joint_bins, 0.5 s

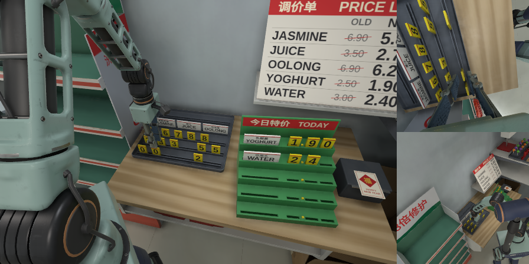R joints -54 32 -1 116 1 32 -81, 291 351 103, 0 0 -100, -72 -69 -1, 26. Torso joints 436. Base. Camera 155 -230 658, 36 64 -68, 85 -53 -5

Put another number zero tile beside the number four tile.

124 136 129 125 127 123 133 48 128 128 128 128
